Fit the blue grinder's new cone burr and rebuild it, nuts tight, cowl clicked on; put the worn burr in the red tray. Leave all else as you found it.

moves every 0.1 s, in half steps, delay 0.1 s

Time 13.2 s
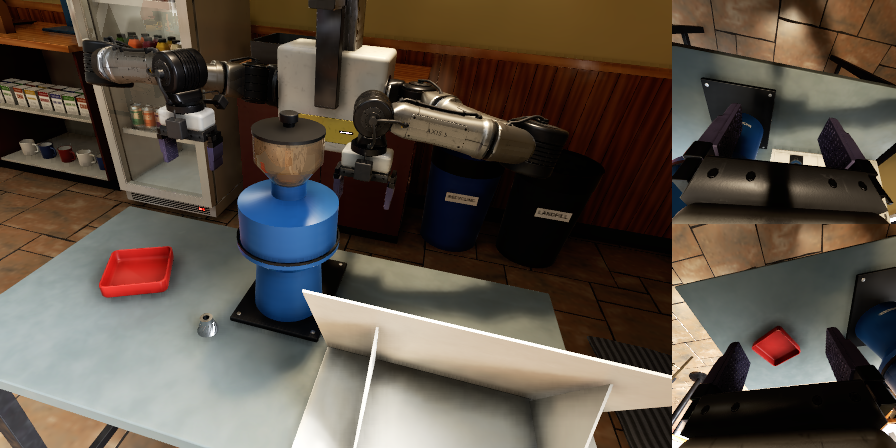C533 R431589440500600500597500474094e370554493 L521600429500600500597500474094e601566431

hold
R500496500 L500496500
R500484500e500484500 L500484500e500484500
R500470500e500468500 L500470500e500468500
R501456498e500458500 L501456498e500458500
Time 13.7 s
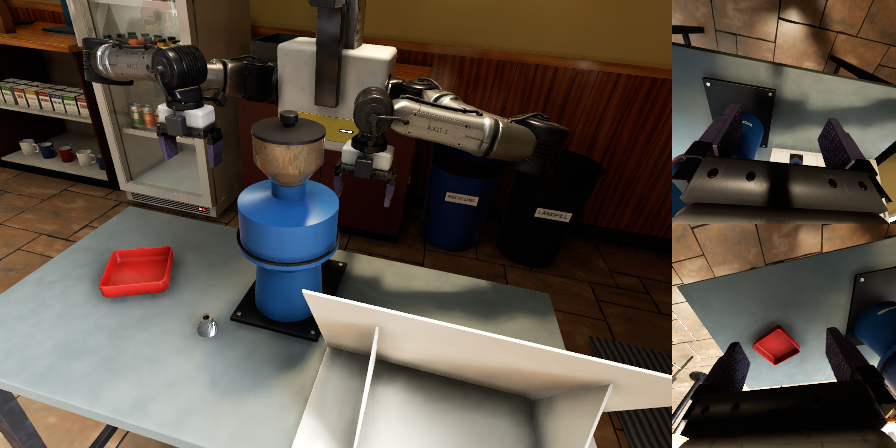C533 R431585440500600500597500474094e370550493 L521596429500600500597500474094e601563431

R498448499e500456500 L501448498e500454500
R500448500e500454500 L500448500e500452500
R500454500e500454500 L499454502e498454499
R500456500e500454500 L500456500e500456500
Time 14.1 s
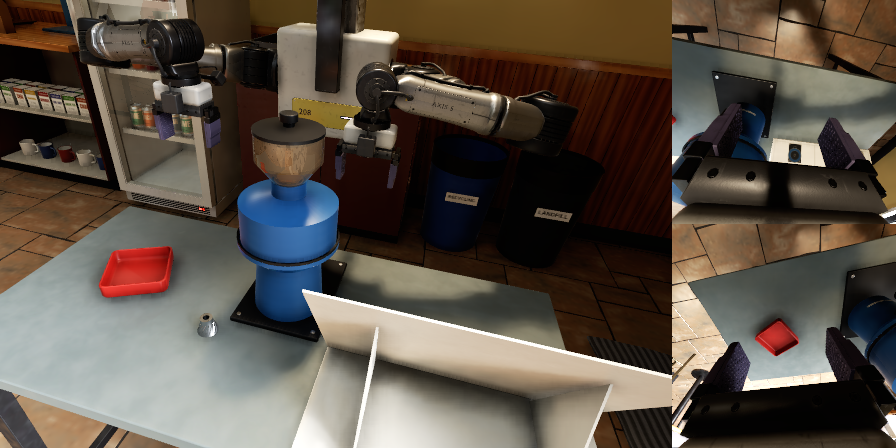C533 R431574440500600500597500474094e370540493 L521585429500600500597500474094e601553431

R500456500e500454500 L500456500e500456500
R500454500e500454500 L500454500e500454500
R500456500e500456500 L500456500e500456500
R500458500e500458500 L500458500e500456500
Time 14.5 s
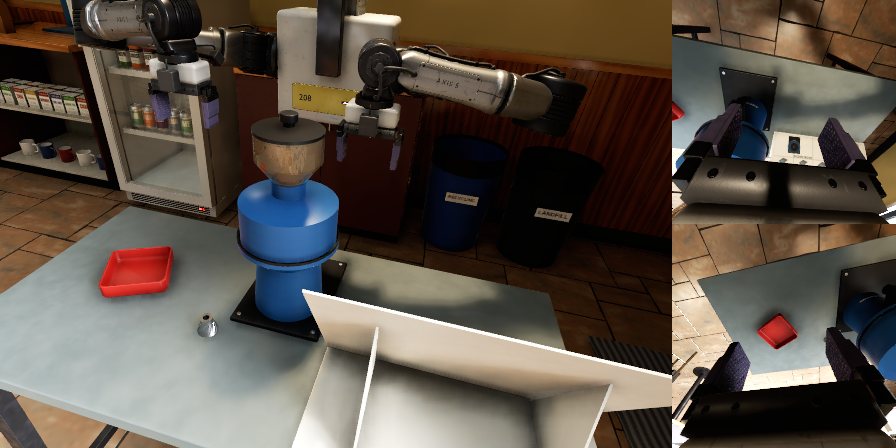C533 R431564440500600500597500474094e370530493 L521575429500600500597500474094e601543431

R500466500e500460500 L500466500e500462500
R500478500e500470500 L500478500e500470500
L500492500
hold
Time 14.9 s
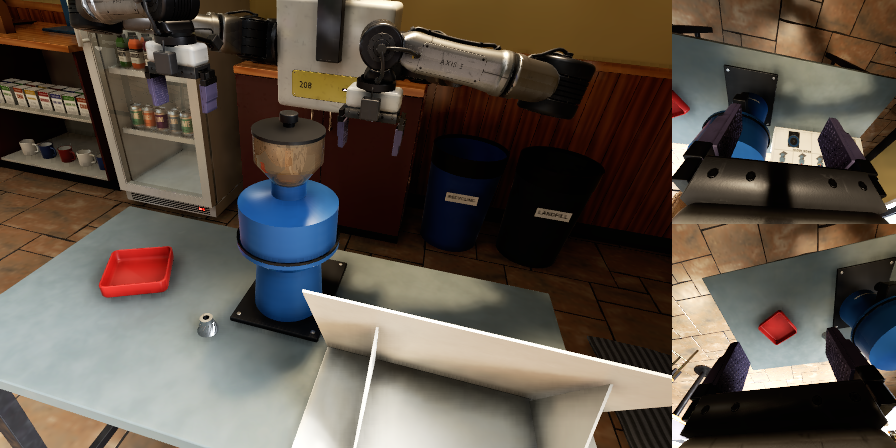C533 R431559440500600500597500474094e370524493 L521570429500600500597500474094e601537431

hold
hold
hold
B500500502
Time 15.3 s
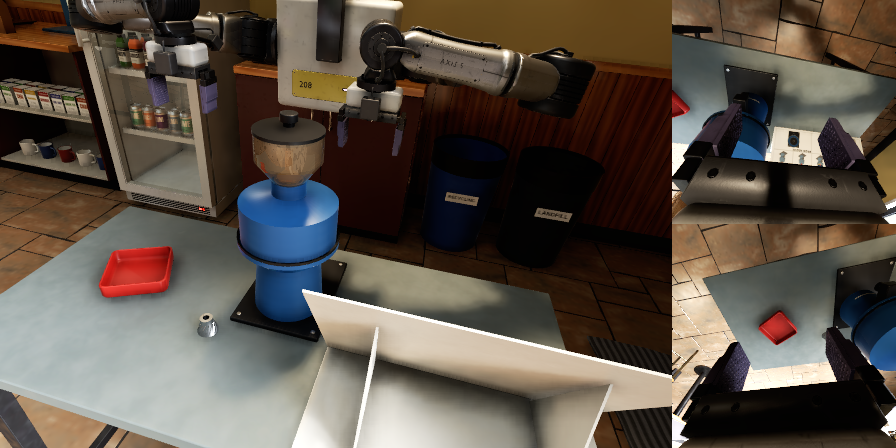C533 R431559440500600500597500474094e370525493 L521570429500600500597500474094e601537431

B500500514
B500500532
B500500548
B500500556
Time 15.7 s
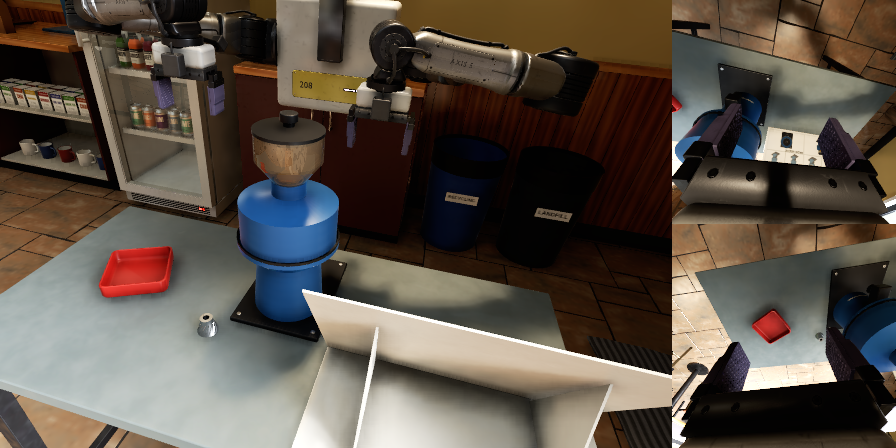C533 R439559434500600500598500482094e374525482 L530570430500600500598500482094e610537440

B500500555
B500500545
B500500528
hold
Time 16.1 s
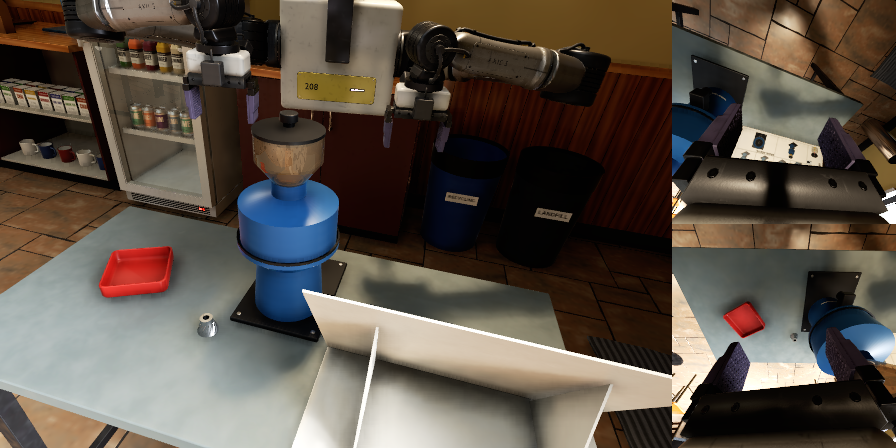C533 R455560426500600500600500496094e384525465 L545570435500600500600500496094e623537455

hold
hold
hold
hold
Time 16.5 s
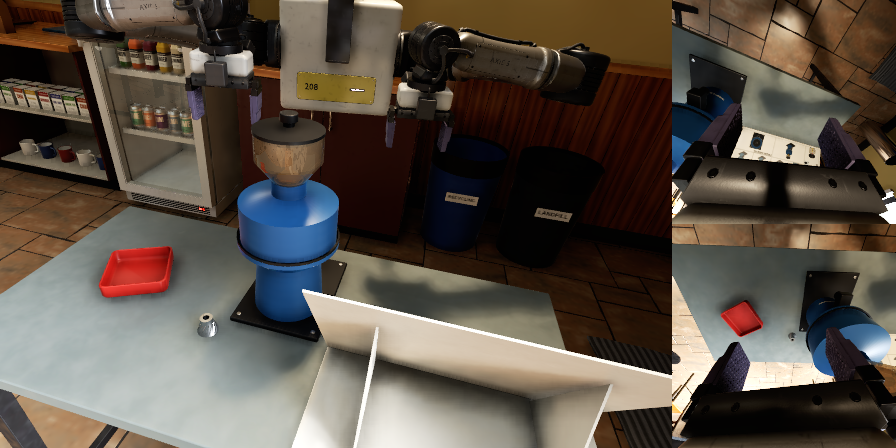C533 R454559426500600500600500496094e383525465 L544570435500600500600500496094e623537455

R498482508500496500500 L489484491
R493462517500488500460 L473466482
R489438523500470500460 L450450466
R486424531500456500460 L432440450500500500460
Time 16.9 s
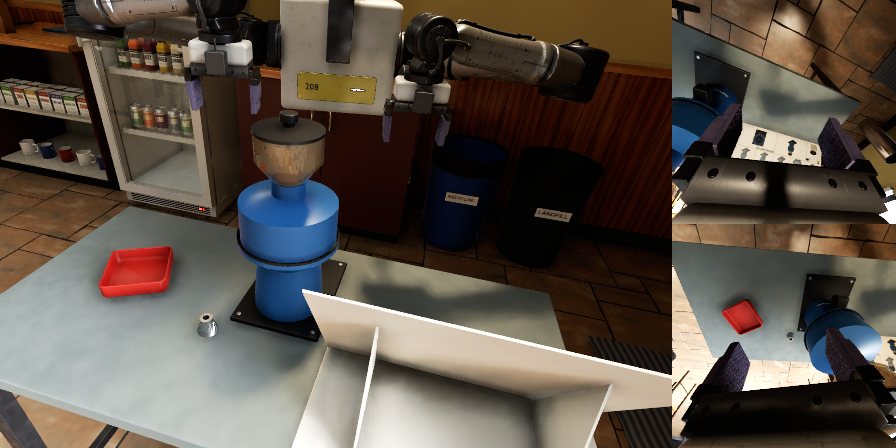C533 R453552429500600500600500507094e382522467 L539564431500600500600500496094e617533450

R486424531500458500500 L420438443500500500460
R486436527500466500500e495464520 L418442442500500500460e414438465
R493454519502478501465e495462520 L416444441500500500460e411434473
R496470514502488501500e498470515 L417442440497500501465
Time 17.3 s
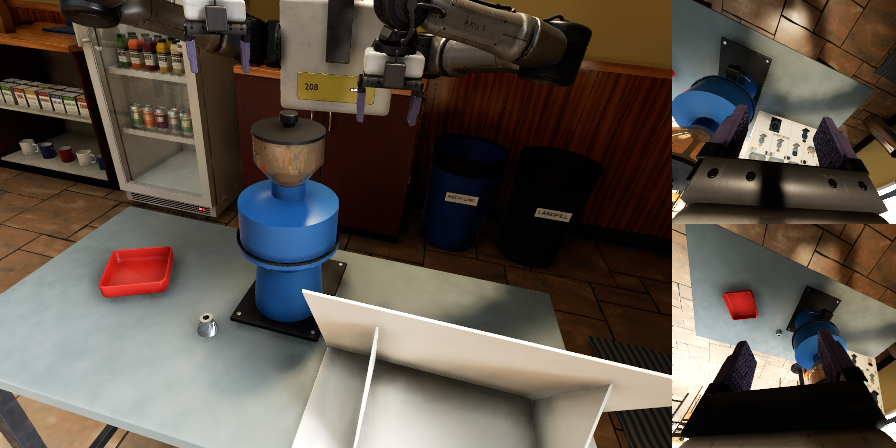C533 R451538435500600500595500532067e381515471 L521551418500600501600500496072e597522442

R498484508 L415448439
R498490503 L413450439e393454485
L411456438e389450495
L414458438e384462499
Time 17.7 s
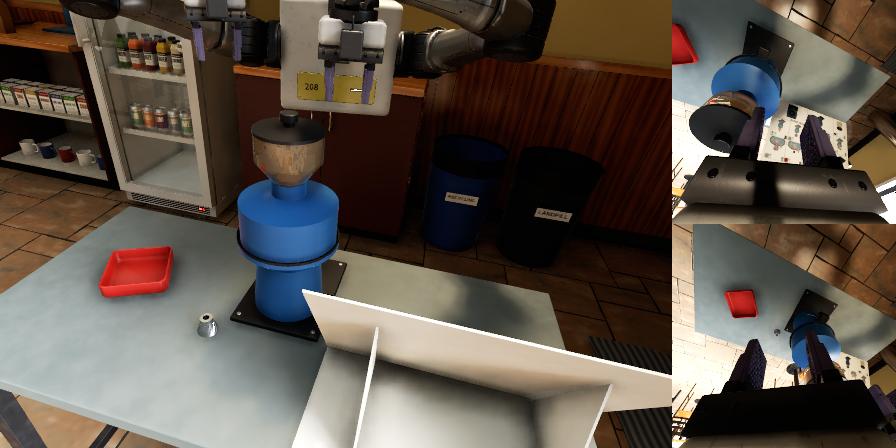C533 R450535436500600500594500534050e381512472 L502540405500600500600500496046e574512439

L419468441e385480502
L428480448
L448498462
L469510477
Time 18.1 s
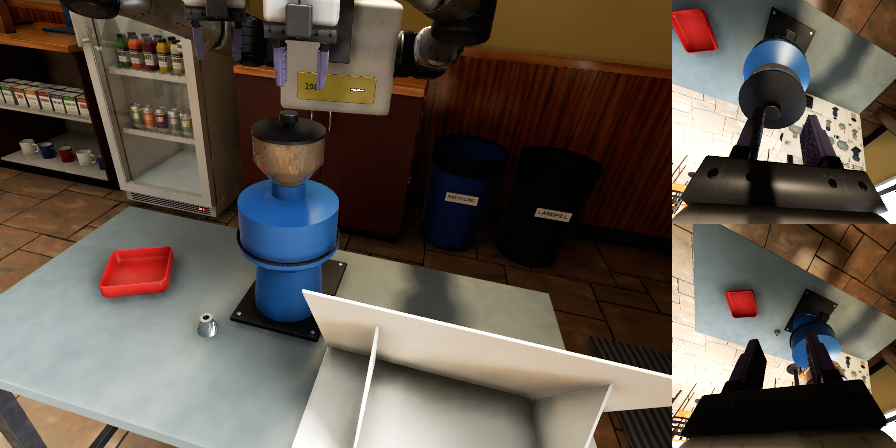C533 R450535436500600500594500534050e381512472 L487535395500600500600500496046e552510440

L487514487
L497510494
hold
L500502500
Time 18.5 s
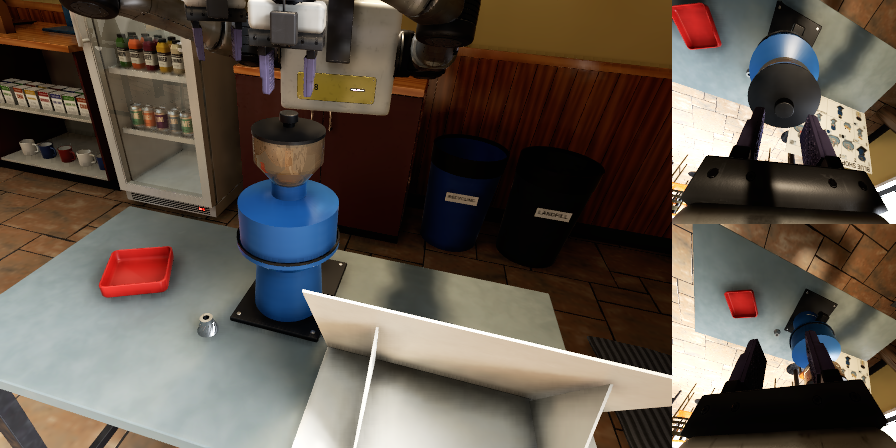C533 R450536436500600500594500534050e381512472 L485537393500600500600500496046e549511440

hold
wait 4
L501522498
L502542497
L501550498
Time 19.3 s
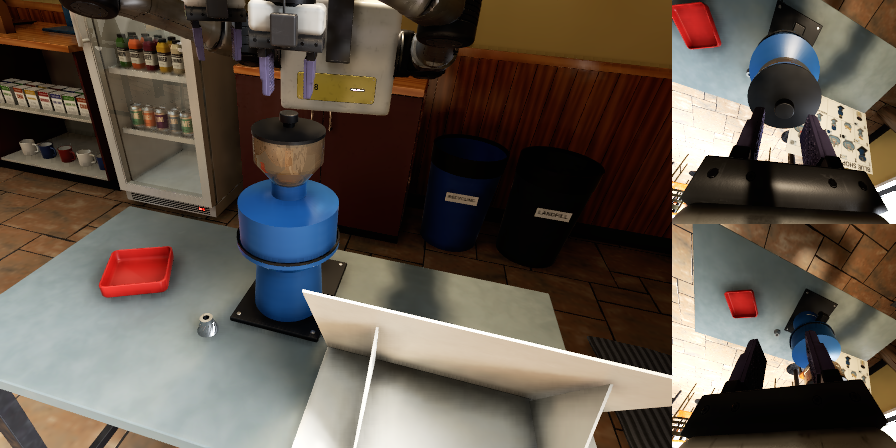C533 R450536436500600500594500534050e381512472 L485541393500600500600500496046e551514439

L500542500
L500530500
L501514498
L500506500
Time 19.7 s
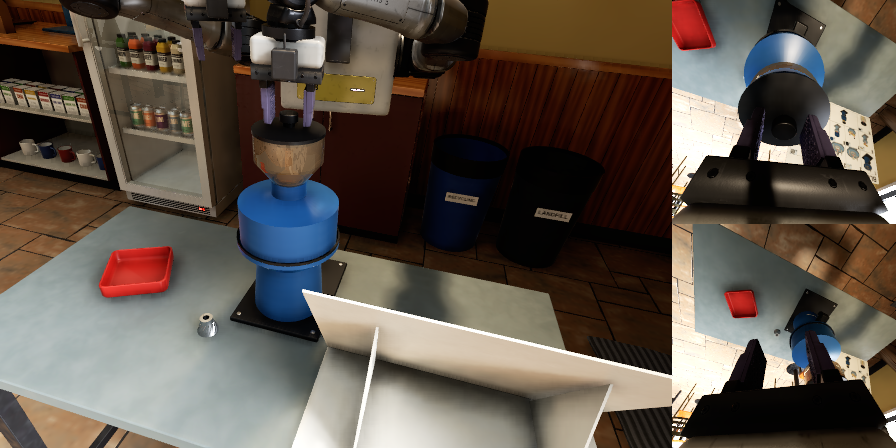C533 R450536436500600500594500534050e381512472 L486548393500600500600500496046e552518438

hold
hold
L500500500500500500473
hold
hold
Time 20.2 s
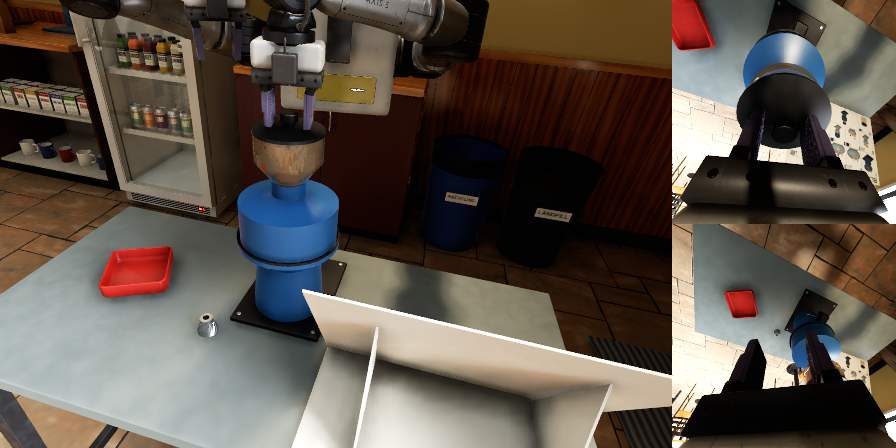C533 R450536436500600500594500534050e381512472 L486549393500600500600500496046e552518437

hold
hold
hold
hold
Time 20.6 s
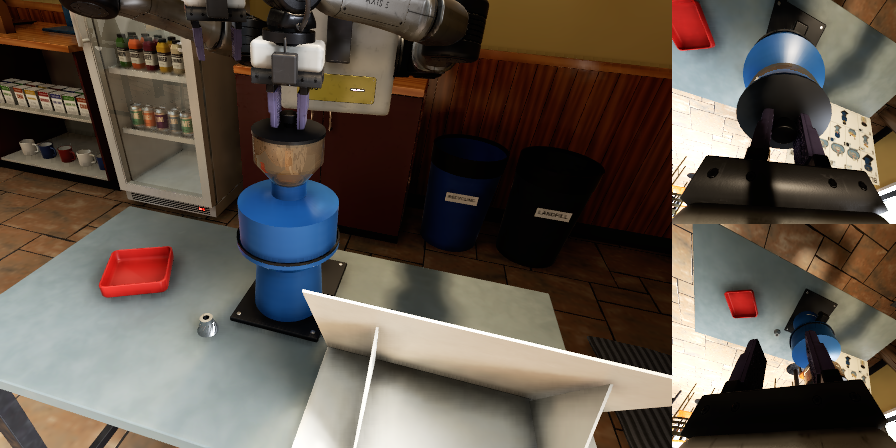C533 R450536436500600500594500534050e381512472 L486549393500600500600500496027e552518437

hold
L500474500
R502500497 L507450500500502500500e494466510
R509504480498498499500 L531442499500504500500
R520508458498494499480 L560450496500506500500
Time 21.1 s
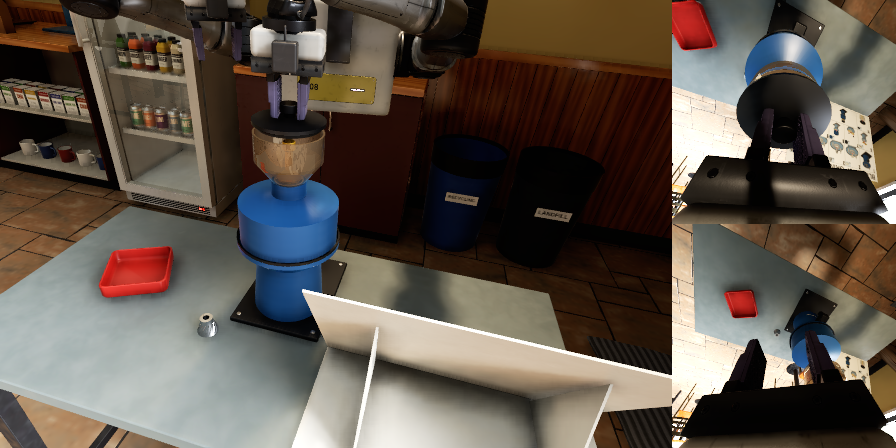C533 R450536435500600500594500534050e382513471 L487542393500600500600500495027e553513439

R536514431500490500500 L593476497500508500500
R547518409500486500500 L614506495501510498500
R553520399500480500500e571504442 L620532494503512499500
R552520396500474500500e577504444 L616546496502514501500e613528506
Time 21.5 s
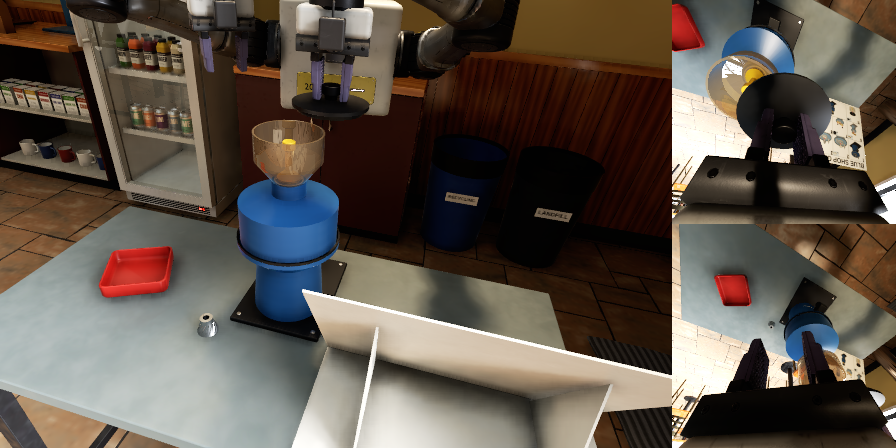C533 R459539419500600500591500542034e394514460 L507539392500600500599500488027e574514439

R550520395498474499500e584508445 L613554497500516500500e608530513
R551522398498476499500e586512449 L610558498500516500500e599536517
R549518406497480501500e586510456 L607564496500518500500e592538522
R542516418497486501500e581508464 L604568496500522500500
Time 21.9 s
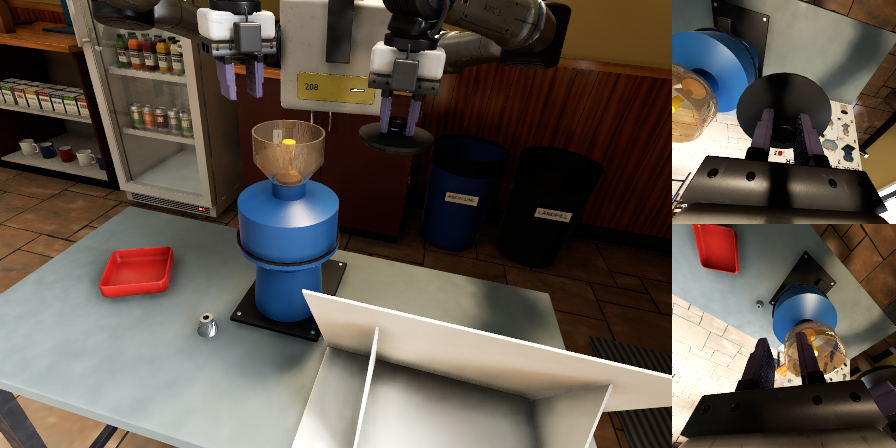C533 R469543397500600501581499558030e412516449 L532551391500600500597500476027e597522442

R528512440498492499500 L602572497501524498500
R518508462498496499500 L602574497501524498500
R509504477 L597576497500524500500
R505502487499498502500 L594580498500524500500
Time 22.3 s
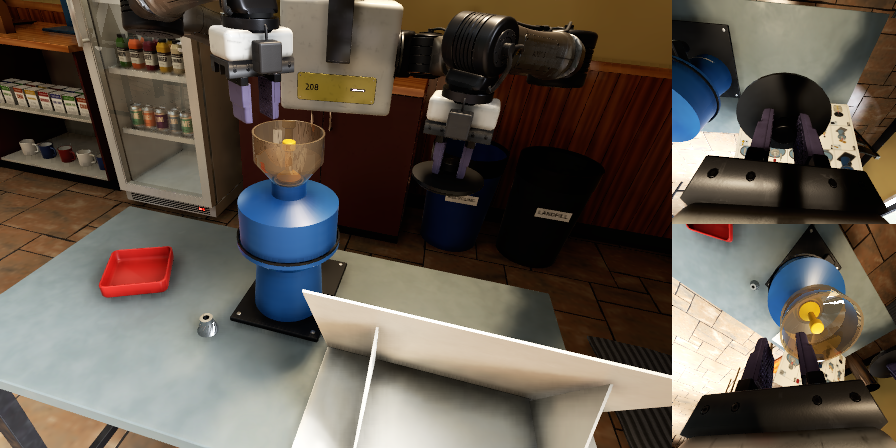C533 R475545386501600500578499562030e422517445 L554567390500600500591500459027e613532448

L592582498500522500500
L590586497500522500500e548534533
L585590497500520500500
L583592498500518500500
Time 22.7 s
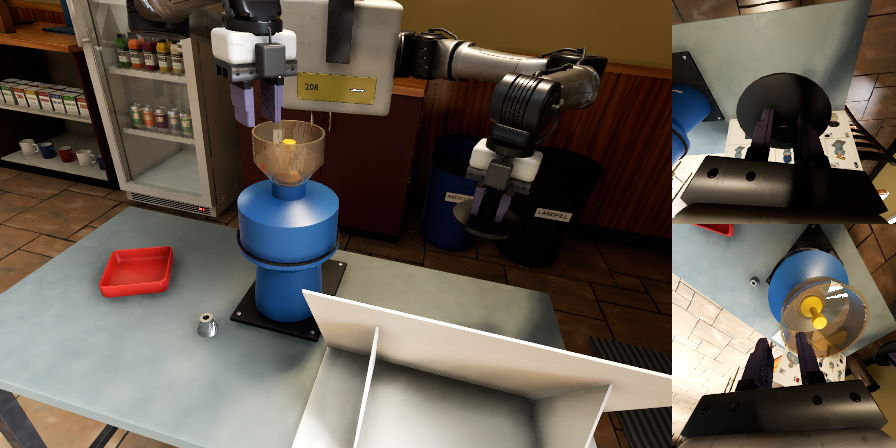C533 R476546385500600500578500563030e423518445 L574586389500600500583500444027e624540455

L578596497500516500500
L574600497498514499500
L564606498498514499500
L555608498500512500500e503538506
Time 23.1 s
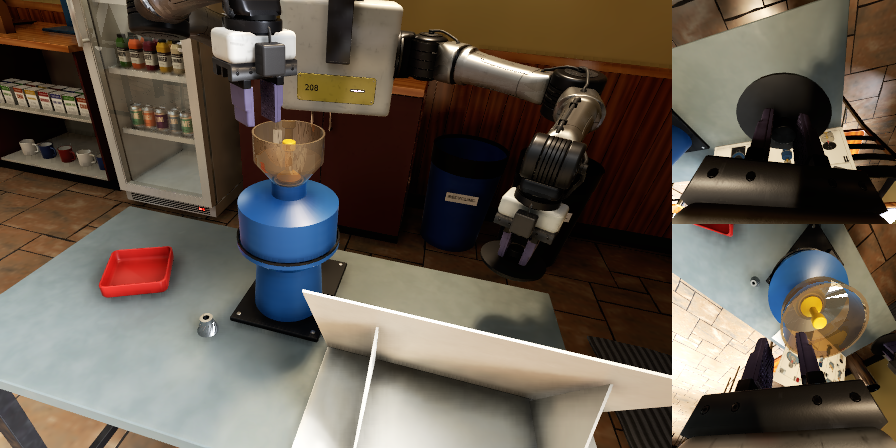C533 R476545385500600500578500563030e423517445 L590607389500600500576500435027e629550460

L540604498500508500500
L527594497498506499500
L512572500498504499500
L503550499500502500500
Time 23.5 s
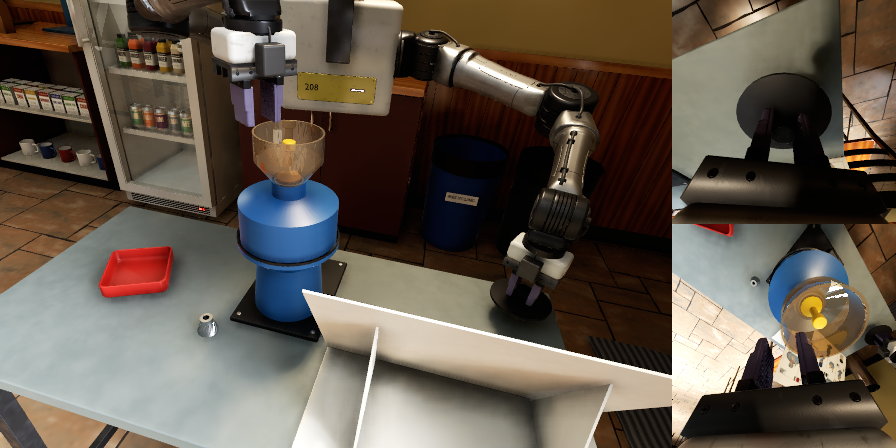C533 R476546385500600500578500563030e423517445 L598629389500600500572500430027e627558460

L500528500
L500512500
L500504500
hold
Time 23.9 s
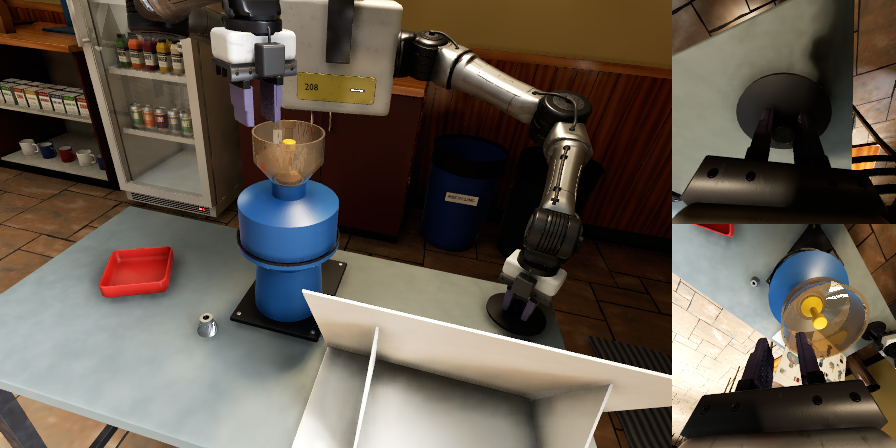C533 R476545385500600500578500563030e423517445 L598634389500600500571500430027e627560460

hold
R500516500 L500502500500500500519
R500532500
R500546500
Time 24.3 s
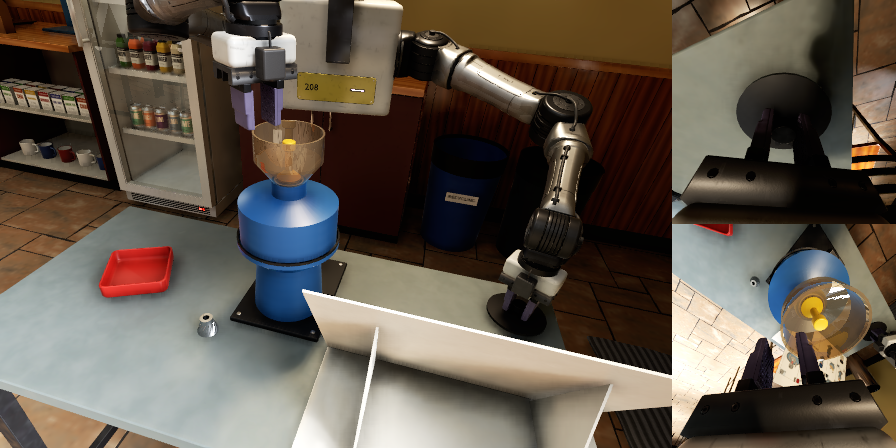C533 R476549384500600500578500563030e423519445 L599634389500600500571500430030e627560460

R499550502
R500544500
R500530500
R500518500
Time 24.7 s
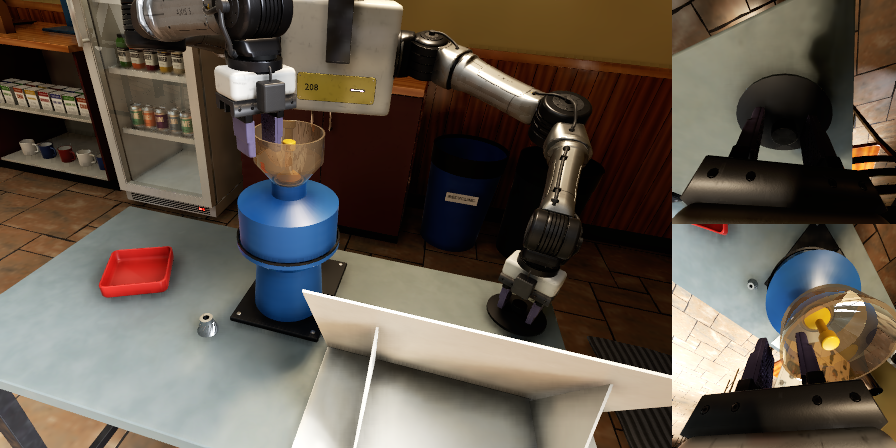C533 R475558385500600500578500563030e421524444 L598635389500600500571500430046e627560460

R500510500
hold
R500502500
R500500500500500500470
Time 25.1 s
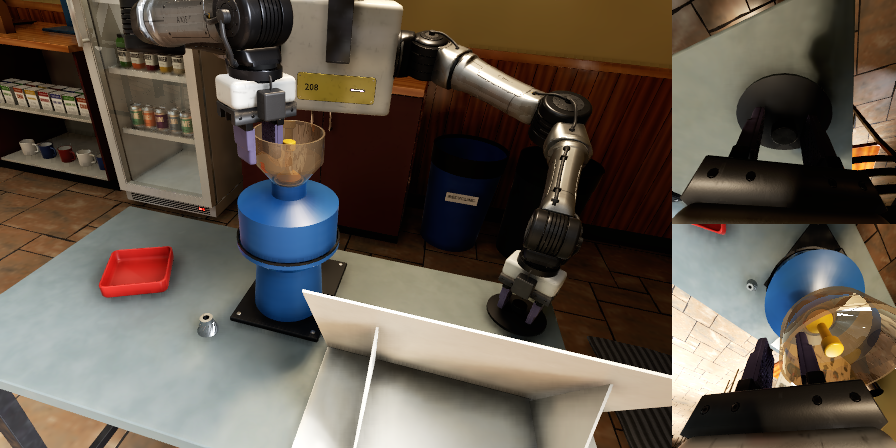C533 R475559385500600500578500563030e420525444 L598635389500600500571500430046e627560460

hold
hold
hold
hold
hold
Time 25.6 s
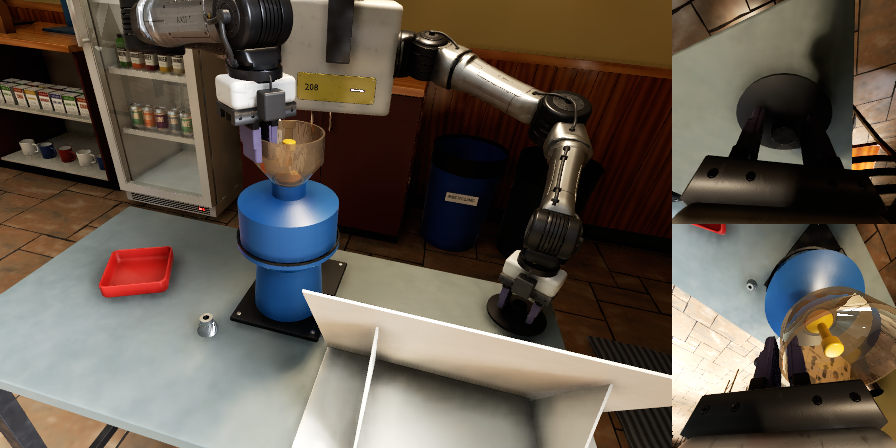C533 R475559385500600500578500563005e420525444 L598635389500600500571500430046e627560460

hold
hold
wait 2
R500476500e503482502 L500478500
R497454501e503470506 L500454500
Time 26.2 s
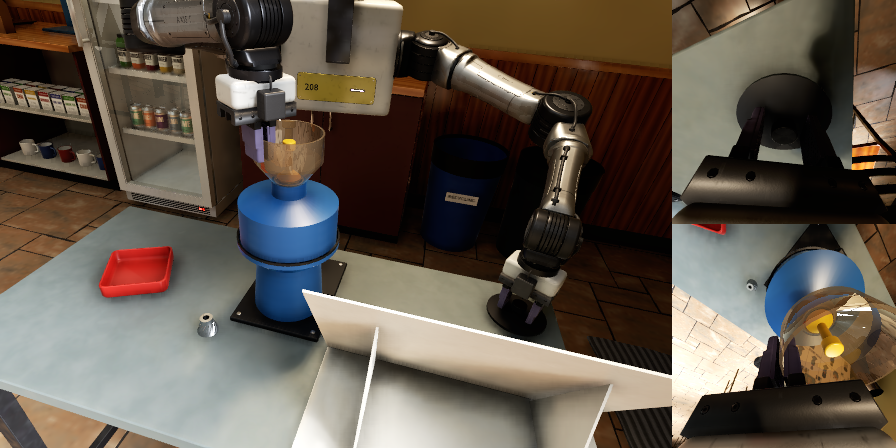C533 R475558385500600500578500563005e421524444 L598633389500600500571500430046e627559460

R490442506e494470510 L497430498
R472450516e476476514 L486416501500498500500
R440474534e436488525 L462406501500494500500
R411506549e401506537 L441406502500492500530
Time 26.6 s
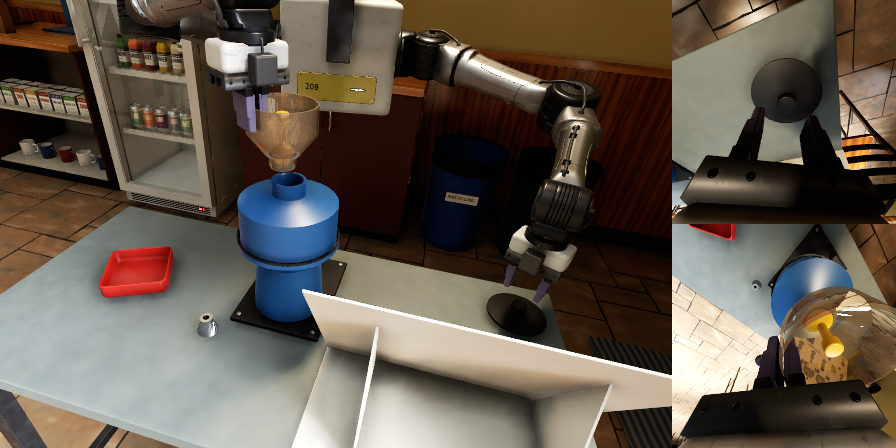C533 R469548388500600499578500563005e414518447 L595615389500600499573500431046e629552461

R397528557e389520546 L421414504502492501500
R397540557e392528553 L412422504502490501500
R399550557e398534558 L408428502501488498500
R401554558e404534564 L406432502501486498500
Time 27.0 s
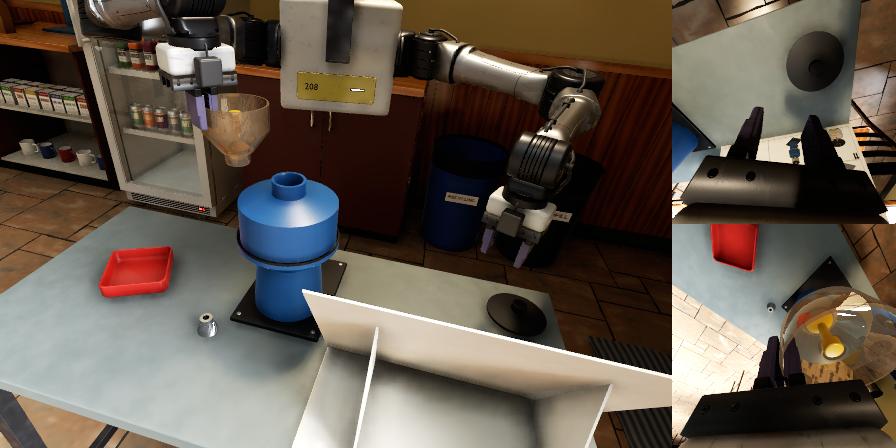C533 R447556401500600499578500563005e391524459 L577598389500600500578500437057e624545456

R404556557501498498500e410536570 L401438502500484500500
R404560557e421534572 L397440502499484502500
R406560554 L396444504502482501500
R406562554 L396446504502480501500e436472462
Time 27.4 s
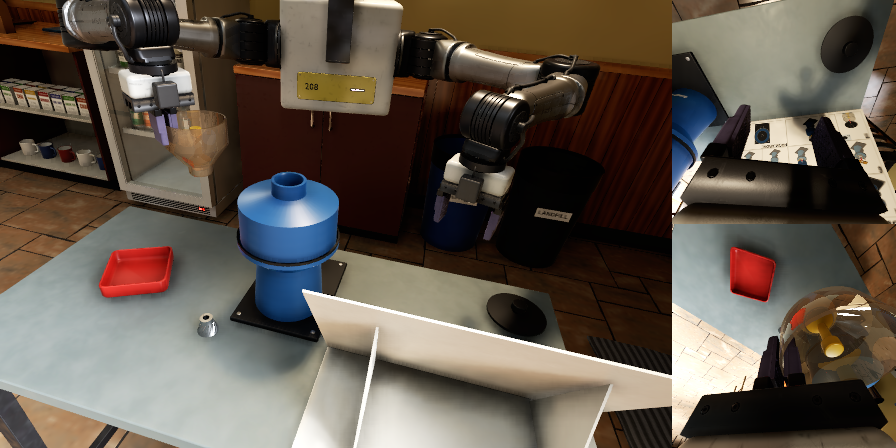C533 R426569413500600500577500564005e373532475 L555585390500600500585500447076e613539448

R407564552 L394450503500482500500e431468464
R408566553 L394452503500482500500e425470465
R408568553 L391456503500482500500e421472469
R412570550 L391458503500484500500
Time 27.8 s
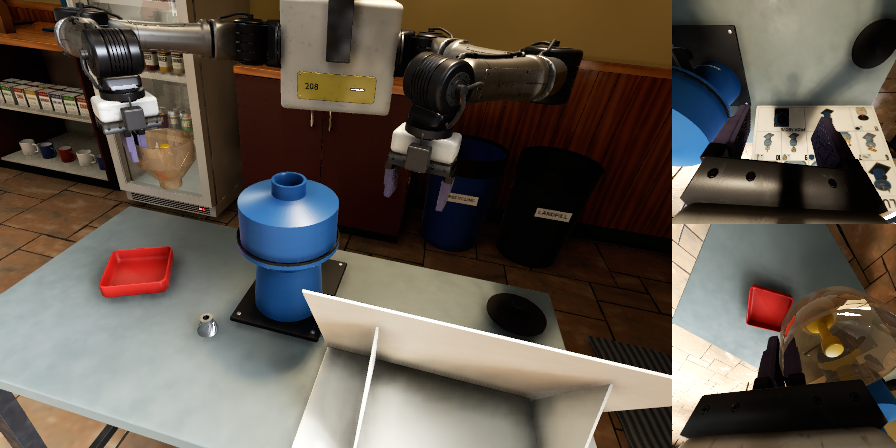C533 R407583424501600500577500564005e361539493 L532574391500600500592500460076e597532440

R413574549500498500500 L389458504500486500500
R416576548 L389460504499486502500
R419580547 L387468503500488500500
R422582545 L389472504500490500500e395476489
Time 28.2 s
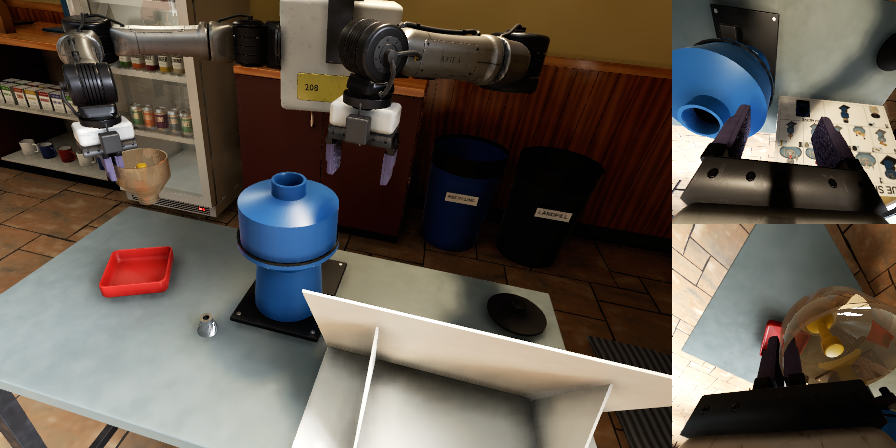C533 R388600435501600499577500564005e355544510 L508566392500600500595500469076e576528436

R434582538 L396480504499494502500
R450578529 L411488501499494502500
R472564516 L436500502500496500500
R490544506 L460508502
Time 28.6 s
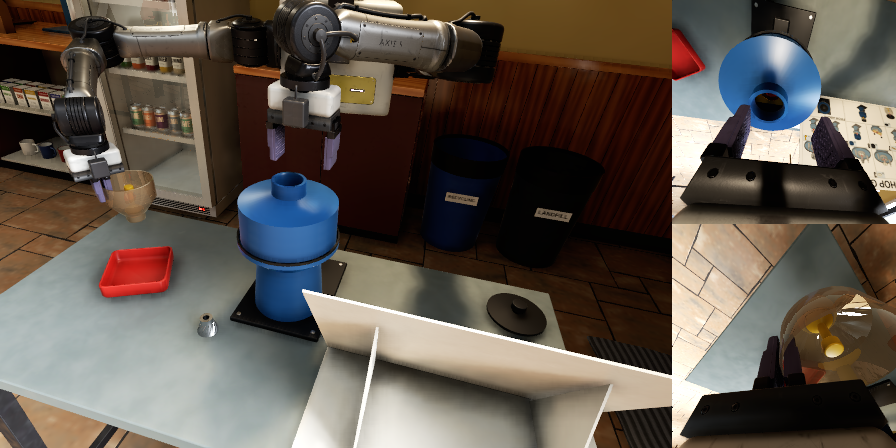C533 R377617442501600499577500564005e354547516 L488563393500600501597500474076e557526435

R500528500 L479510499
R501514498 L494508499
R500504500 L500506500
L500504500500498500500
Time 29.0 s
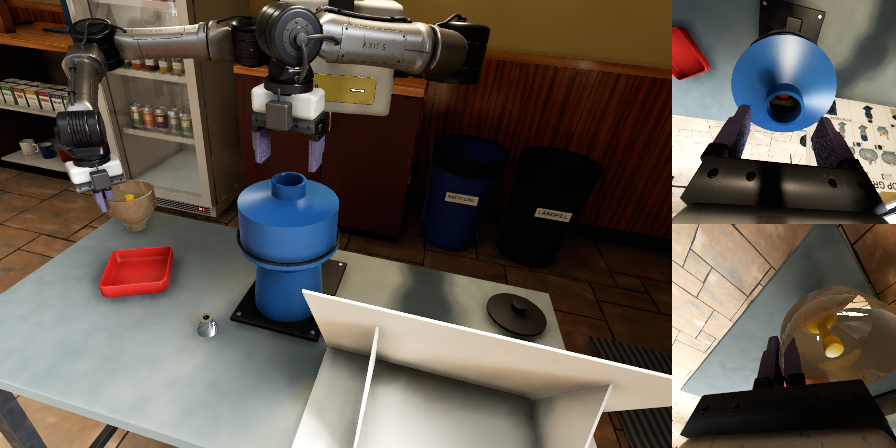C533 R377621442501600500577500564005e354547516 L486565393500600500597500474076e555527435

hold
hold
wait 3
R500502500500500500525 L500522500
L501542498
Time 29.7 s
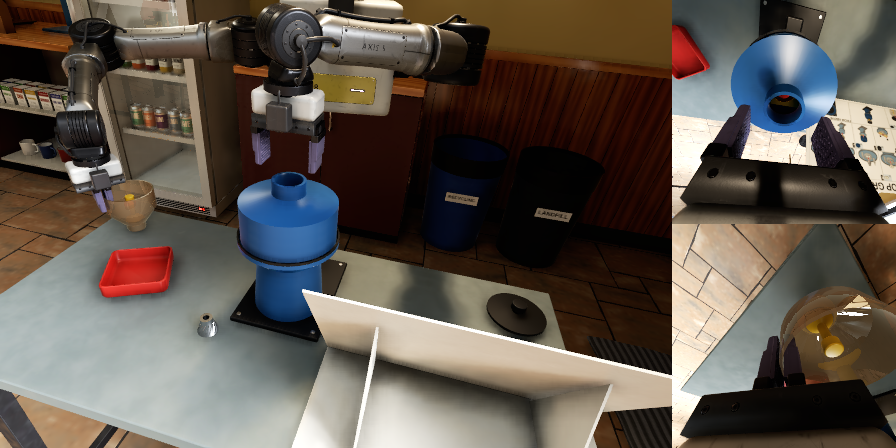C533 R377621442501600500577500564005e354547516 L485565393500600500597500475076e555528435

L502550501
L502542501
L500530500e501510498
L500516500
